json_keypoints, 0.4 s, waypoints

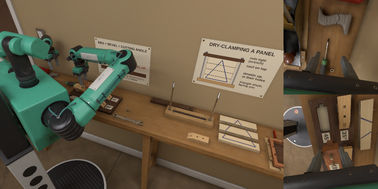R 390 155 174, 0 0 -100, 91 41 0, 43. L 374 536 139, 1 0 -100, 93 36 1, 54. Base. Camera -112 -822 885, 59 52 -62, 68 -73 2
{"right": {"points": [390.6, 155.0, 293.7, 361.4, 142.5, 173.8, 419.0, 168.2, 173.6]}, "left": {"points": [372.5, 536.4, 258.9, 407.9, 549.7, 139.1, 339.1, 522.8, 138.6]}, "base": [0.0, 0.0, 0.000]}

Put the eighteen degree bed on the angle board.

{"right": {"points": [340.6, 237.9, 231.3, 315.6, 227.3, 111.5, 364.9, 247.3, 111.2]}, "left": {"points": [372.4, 537.0, 258.6, 407.8, 550.3, 138.9, 339.0, 523.4, 138.3]}, "base": [0.0, 0.1, 0.000]}
